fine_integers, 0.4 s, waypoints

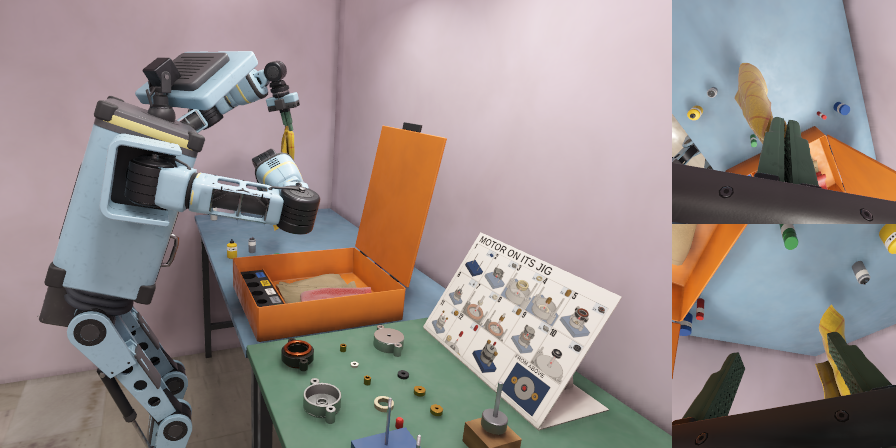R 442 98 265, 39 56 -73, -82 58 1, 81. L 534 374 486, 26 0 -97, 80 -56 22, 3. Base. Camera 52 -1368 642, 35 89 -28, 93 -36 5
44194,9786,26524,-11172,21735,4522,8103,53407,37430,48603,26506,14019,3522,279,0,0,0

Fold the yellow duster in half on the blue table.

44092,13093,26648,-11718,20569,5180,8103,53420,37969,48520,28181,11351,4087,438,0,5,0
